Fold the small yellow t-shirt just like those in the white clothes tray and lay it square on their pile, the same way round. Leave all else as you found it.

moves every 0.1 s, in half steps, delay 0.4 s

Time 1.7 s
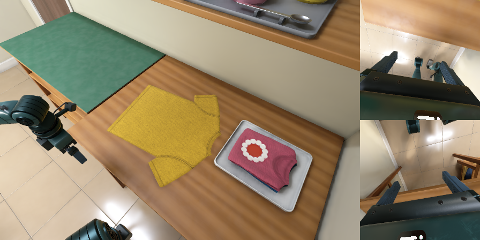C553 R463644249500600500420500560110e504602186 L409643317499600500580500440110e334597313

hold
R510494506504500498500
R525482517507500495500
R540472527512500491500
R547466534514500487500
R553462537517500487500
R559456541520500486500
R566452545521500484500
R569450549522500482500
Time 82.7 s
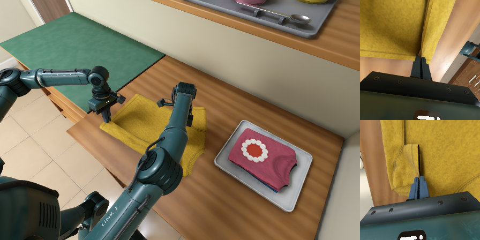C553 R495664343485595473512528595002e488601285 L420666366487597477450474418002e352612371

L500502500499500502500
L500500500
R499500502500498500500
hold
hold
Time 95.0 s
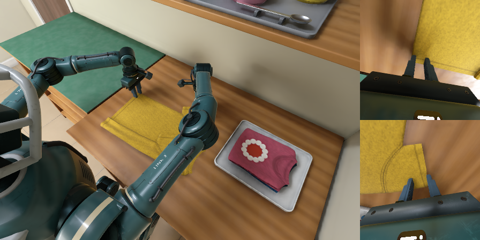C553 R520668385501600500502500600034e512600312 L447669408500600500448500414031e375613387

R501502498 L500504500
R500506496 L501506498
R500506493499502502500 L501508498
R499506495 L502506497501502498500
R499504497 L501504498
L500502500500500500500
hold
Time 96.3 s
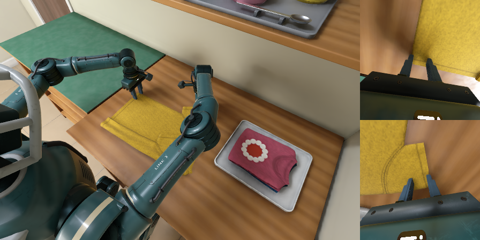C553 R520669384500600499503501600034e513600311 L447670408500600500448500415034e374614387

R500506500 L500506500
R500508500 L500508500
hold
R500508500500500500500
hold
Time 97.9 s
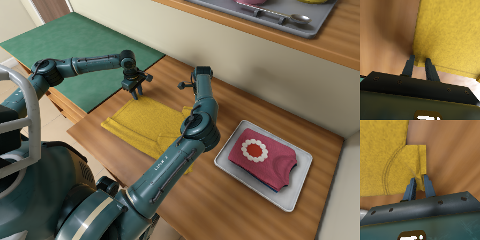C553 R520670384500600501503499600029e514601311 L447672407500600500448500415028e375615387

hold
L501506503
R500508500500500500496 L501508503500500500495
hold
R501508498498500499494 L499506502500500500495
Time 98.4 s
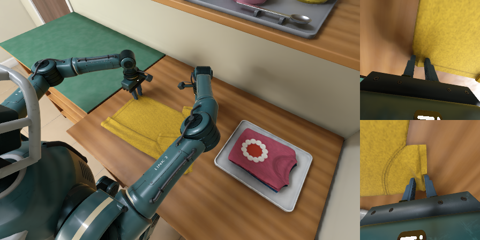C553 R520670384500600500503500600023e513601311 L447672407500600500448500415023e374615387

hold
L501508503
hold
R500510500499500502496 L499508502500500500496
hold
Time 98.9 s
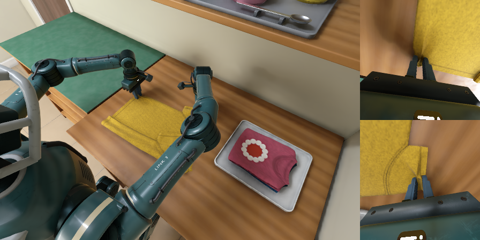C553 R520670384500600500503500600014e514601311 L447672407500600500448500415014e374615387

R500508500500500500497 L499508502500500500497
hold
L500508500502500501495
hold
hold
hold
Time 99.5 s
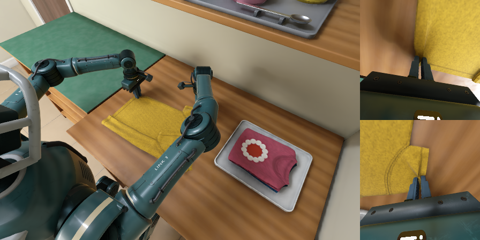C553 R520670384500600501503499600007e514601310 L447672407500600500448500415007e374615387

hold
R501510498
hold
R501508498497500501500
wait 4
R500510500
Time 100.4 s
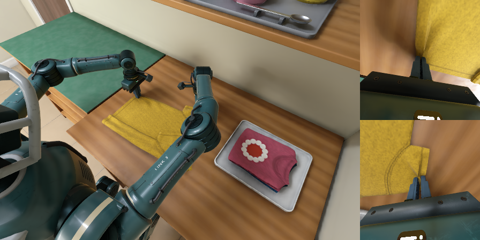C553 R520670384500600500503500600007e514601311 L447672407500600501448501415003e374615387

hold
hold
R501508498
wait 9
R502510501
hold
R501508498
hold
hold
hold
hold
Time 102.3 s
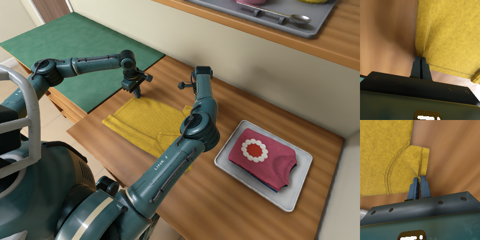C553 R520670384500600500503500600007e513601311 L447672407500600501448501415003e374615387

hold
hold
hold
hold
hold
hold
hold
hold
R500510500
hold
hold
R501508498
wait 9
R500510500
hold
hold
R501500498502500501500 L499504502501500498500
R499488497504500500500 L500500500504500498500
R499478497507502500500 L500496500506500497500
R498472496507504500495 L498494499507500495500
R495470493507506500500 L498490499507500495500
R493468492507506500500 L498488499507500495500
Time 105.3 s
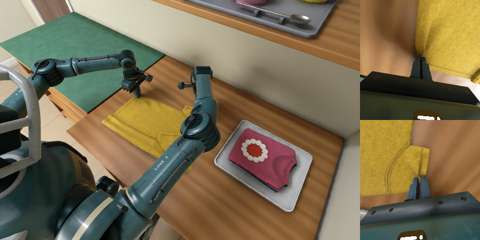C553 R520670384500600501503499600007e515600309 L447672408501600501448501415003e374615387

R493466489509508501500 L498488496510500494500
R490468485509510501500 L497490494510500494500
R487468479509512501500 L497490494510500494500
R485468478510516499500 L497488494510500494500
R483470474510518499500 L495488493511502493500
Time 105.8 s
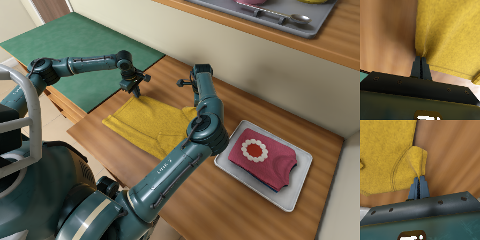C553 R519662382501600508507492599004e518593303 L447669407505600508448509415003e369614388

R480472470508520498500 L494490490511502493500
R479474465510522499500e508462458 L492492491511500493500
R475474463510524499500e506462457 L493492489511500493500
R474478460510526499500e509474459 L493492489511500493500
R473482459509528496500e511484460 L493492489510500494500
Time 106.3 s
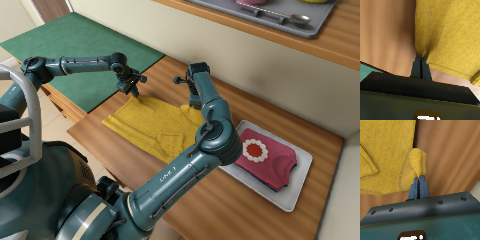C553 R515654376503599516520483597004e522585293 L445666405511598518448521417003e364612388

R472488456509530496500e506484465 L493494489513502494500
R470490455509530496500e502480469 L492496486513502494500
R470494455510530494500e502484473 L492498486511500493500
R471500454508530493500e505494480 L492498486511500493500
R472506456508530493500 L491500488511500493500
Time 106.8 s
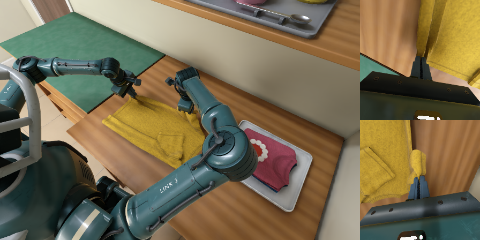C553 R508648366511597524541474587004e524578282 L443664402518594528450533420003e358612388

R474508457508530493500 L492500486513502494500
R473512459508528493500 L493502489513502494500
R475516463506526494500 L493504489511500493500
R479520465506524494500 L494506490511500493500
R479522467507522492500 L494506490511500493500
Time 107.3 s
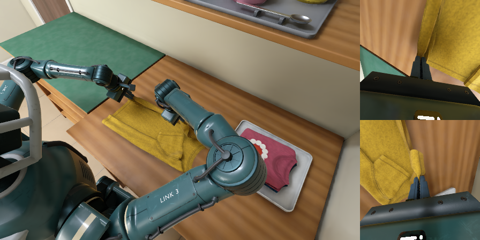C553 R501648354524593527561464570004e524574277 L441663399524589538452545425002e352612387

R482524471507520492500 L493504492511500493500
R483524477505518491500 L495506493510500494500e491502499
R486526480504514493500 L497506494510500494500e493502500
R488526481504512493500 L499506495510502494500
R491528483504510493500 L498508496508502493500
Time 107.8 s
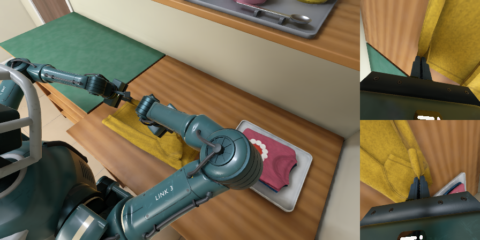C553 R495653344536589527572455553004e521571280 L439664396531583547455556430002e349614387

R493526489504508493500e481500529 L498506496508500493500
R493526492504506493500 L499506497507500495500
R494524494503504495500 L499506497507500495500
R498522496503502495500 L498506499507500495500
R499520497503500495500e501520519 L498506499506500497500
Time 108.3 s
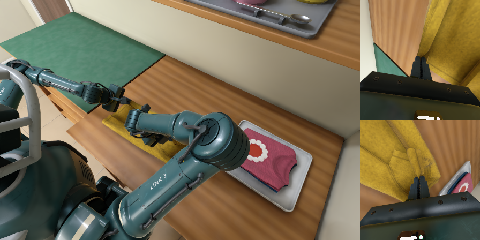C553 R491660339546585525574448542004e516571289 L438666395536576554458565436002e347616387

R500512500e505518512
L502500501503500499500
R500500500
hold
hold
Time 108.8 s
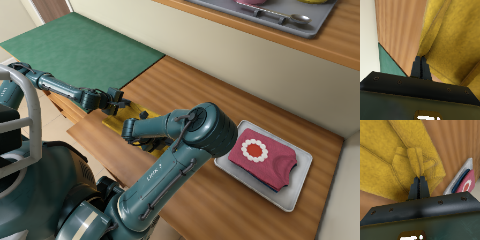C553 R490666338550582527572443539004e515574294 L438667394539571558461570440002e346618386

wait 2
L498500496495500501500
L495500493490500506500
L492498491488500509500
L491498488485500510500
L492498486485500510500
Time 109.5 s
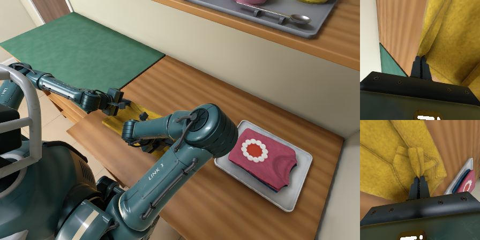C553 R490666338550582527572443539004e515574294 L438667394539571559461570440002e346618386

L492498486486500508500
L494498487486500508500
L494498490489500507500
hold
L499500497497500501500
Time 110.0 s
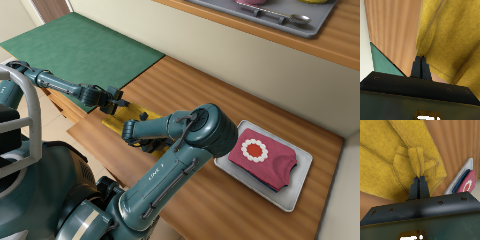C553 R490666338550582527572443539004e515574294 L436667391533581549456559433002e347615386

hold
hold
R497500498498502508510
R493500496493502517516
R493500496489502519500
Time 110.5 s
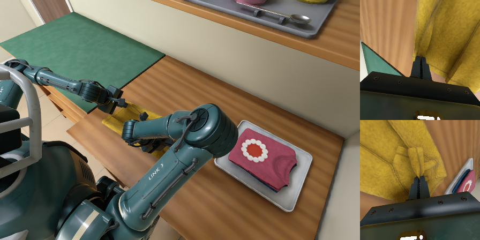C553 R490666338550582527572443539004e515574294 L435666389529585544454553429002e347614387

R493502496488500521507
R493502496490500522500
R491502495490500522506
R491500495488500521500
R491500495489500519500
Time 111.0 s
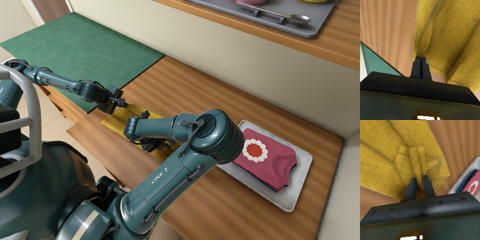C553 R489666337541589521579454541024e519576289 L435666389529585544454553429002e347614387

R490500494490500517500
R486500492492500514500
R483500493493500512500
R483502493495500513500
R484502491495500513500
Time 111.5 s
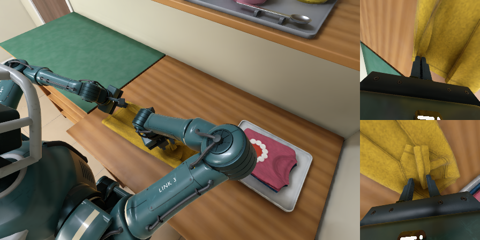C553 R487666336523596512586474544032e524579284 L435666389529585544454553429002e347614387

R484500491493500512500
R484500491493500512500
R484500491493500512500
R484502491493500512500
R484498491493500512500
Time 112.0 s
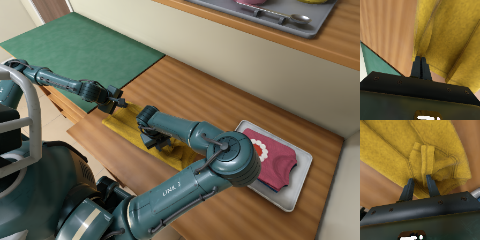C553 R483666334511599507588487546032e526582282 L435666389529585544454553429002e347614387

R488486493496498507500
R490472494499496502500e495484493
R490464494500496500500e494480490
R490462494500496500500e494482490
R489464496500494500500e496484491
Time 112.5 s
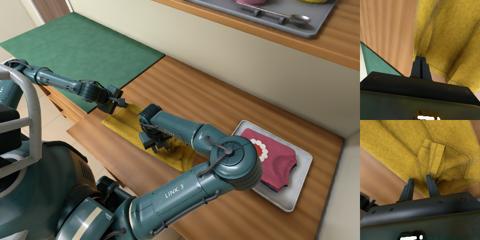C553 R478666332500600500589500546032e528583281 L435666389529585544454553429002e347614387

R490466494e495484493
R493478496
R498492499500498500500
hold
hold
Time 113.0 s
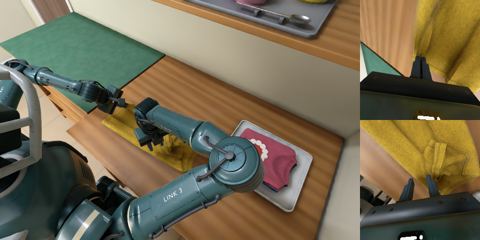C553 R475656330500600500586499550032e526579279 L435666389529585544454553429002e347614387

R505504503498504503500
R510506506496508507500
R517508507496510511500
R518510508495512513497
R522512510494514515500
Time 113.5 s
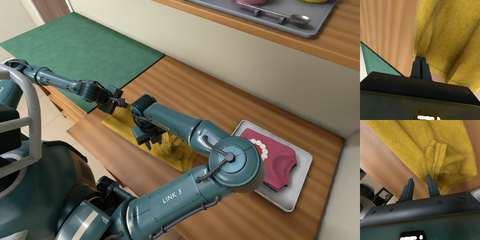C553 R475654330500600500586500551032e526579278 L435666389529585544454553429002e347614387

R523514513493514517500
R524514514493516517500
R525514512492516518500
R525514512494516519500
R525514512495516518497
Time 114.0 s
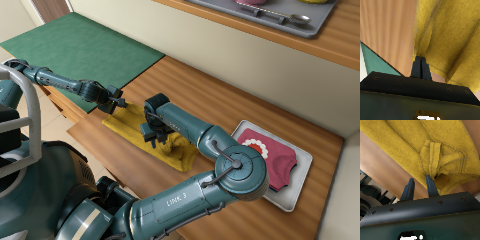C553 R480657332488599496590512541029e530585275 L435666389529585544454553429002e347614387

R523512513494514515500
R519510511495512513500
R516508509496510511500
R513506505496508507500
R507504504498504503500
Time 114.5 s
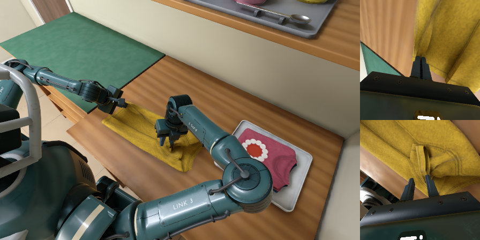C553 R486660336471595493592530526026e534592273 L435666389529585544454553429002e347614387

R502502501499502502500
R500500500
hold
hold
R498506499
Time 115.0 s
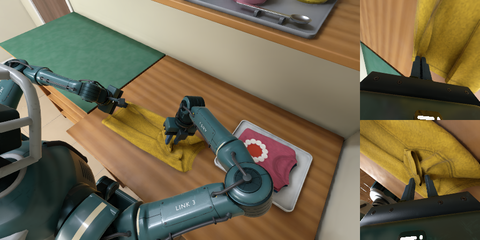C553 R489662338463593492591538519026e534594272 L435666389529585544454553429002e347614387

R496512500
R496514500
R496514500
R497514498
R497514498
R496510500
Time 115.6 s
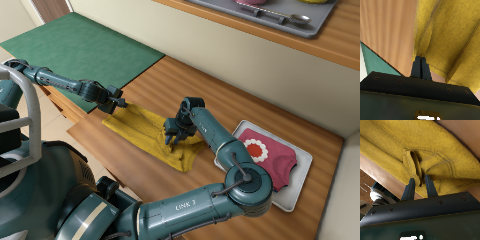C553 R489664337463593492591538519026e535595273 L435666389529585544454553429002e347614387

hold
R500500500
R501500498500500500493
hold
R500500500
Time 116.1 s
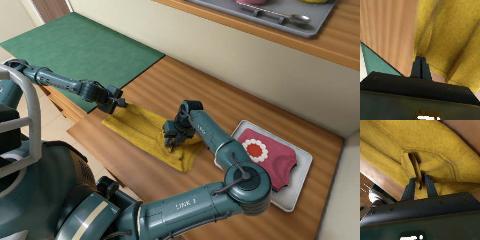C553 R488667337463593492591538519026e535596274 L435666389529585544454553429002e347614387

hold
R500500500500500500497
R500500500
hold
hold
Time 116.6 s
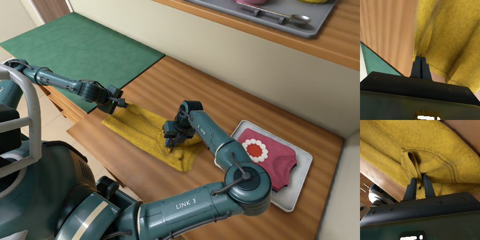C553 R488667337463593492591538519019e535596273 L435666389529585544454553429002e347614387

R500500500500500500494
hold
hold
hold
R500500500500500500497
hold
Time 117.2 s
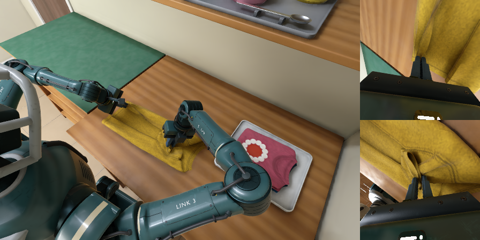C553 R488667337463593492591538519010e535596273 L435666389529585544454553429002e347614387

R500500500500500500504
hold
R500500500500500500497
R500500500500500500497
hold
R500500500500500500504
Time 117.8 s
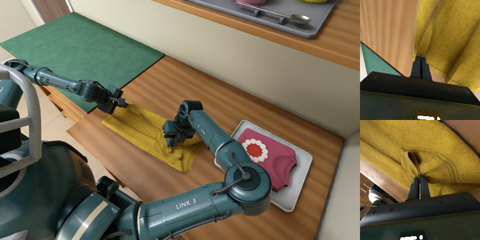C553 R488667337463593492591538519008e535596273 L435666389529585544454553429002e347614387

R500500500500500500495
hold
hold
hold
hold
hold
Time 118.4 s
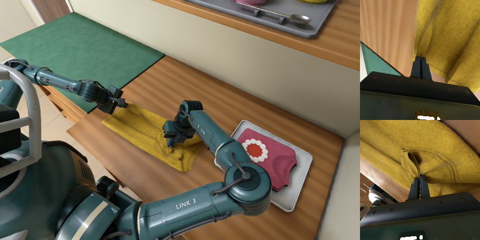C553 R488667337463593492591538519003e535596273 L435666389529585544454553429002e347614387

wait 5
R502490504502494497500 L502498504498500503500
R505478507505488491500e491478508 L503496506494500506500
R506472513505484487500 L504494509492498507500e508486502
R506470513505484487500 L504494509490498506500
R508468514505482487500 L506494510490500506500
R510466515506480485500 L506494510489500507500
R511464518505480482500 L507494511489500507500
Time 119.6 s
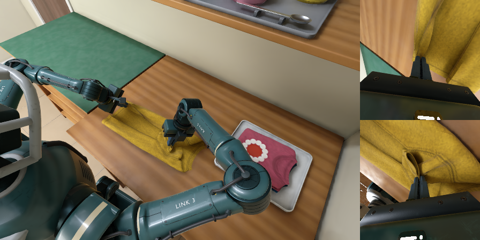C553 R489664338467594492591533524003e533592275 L436666390527587541452549427002e348613387

R512464519505480482500 L507494511489500507500
R514464524506476485500 L506494513488500509500
R516466528506474490500 L508494514486500508500
R520468530507472492500 L508498514486500508500
R522468534507470492500 L508498514486500508500
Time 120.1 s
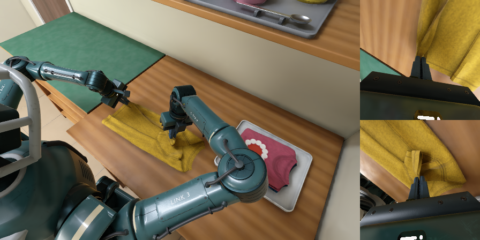C553 R491655342483598492589519541003e530586279 L437665393521592533450539423002e352611387

R525472537507470492500 L510498515485500510500
R526476540507470492500 L510500515485500510500
R527482541507470492500 L510502515485500510500
R526486543507470492500 L508502514486500508500
R526492543506472494500 L510504515486500508500
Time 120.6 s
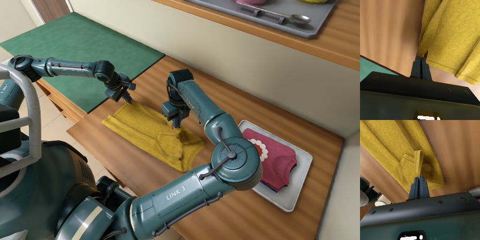C553 R496646350493600495577508564003e527584283 L440663396513597521447524419002e358610388

R526498543505474496500 L510504515488500509500
R529506542501474498500 L508504514488500509500
R527510541500474500500 L506504513486500508500
R524514539501476498500 L508506514486500508500
R523516536501478498500e484510528 L506506513489500507500
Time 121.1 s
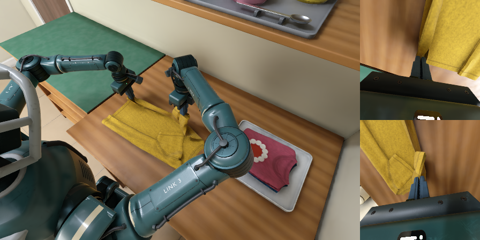C553 R503642361499600500557501582002e524585289 L442664400504600507446508416002e366611388

R524516535500478500500 L507508511490500506500e532500497
R522518534500480500500 L506506510492500507500
R521520533501482498500 L507506511492500507500
R520518530501482498500 L507506508492500507500
R516516528500484500500 L505506507490498506500
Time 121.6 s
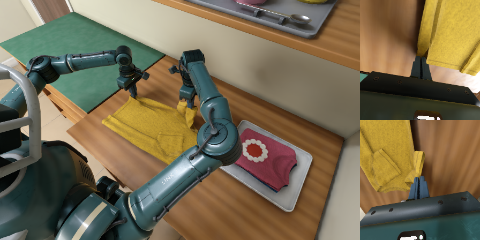C553 R510645372500600500538500593002e521588298 L444665404497600496445495416002e374612387

R515516522500486500500 L503504506493498505500
R508510514 L502502504496500502500
hold
hold
hold
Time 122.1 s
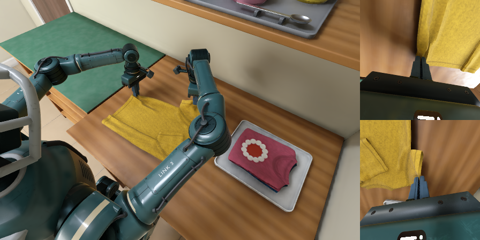C553 R515650380500600500522500598002e517593305 L446667406491599487447484417002e381613385

R502500501500498500500
hold
R500500500
hold
hold
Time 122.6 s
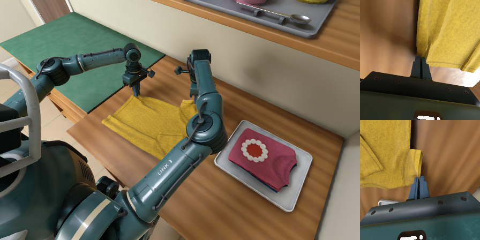C553 R516651381500600500520500598002e517594305 L446667406490599486447483417002e382613385

hold
R495496493503504499500 L498500499501500498500
R489492482505510499500 L498498496505500496500
R486490476507512500500 L499498495507500495500
R484492475507512500500 L498496496507500495500
R484492475506514497500 L496498495508500493500
R483492474506514497500 L497498494510500494500
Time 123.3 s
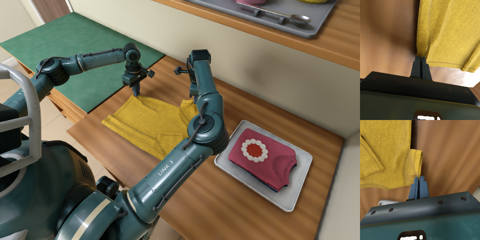C553 R515650379501600502523498597002e518593303 L446667406492599488446485417002e380612386

R482490471508514498500 L497498494510500494500
R483492469508516498500 L497498494510502494500
R481492468508518498500 L495498493511502493500
R478494469508518498500 L495498493512500491500
R478494466509518496500 L495498493512500491500
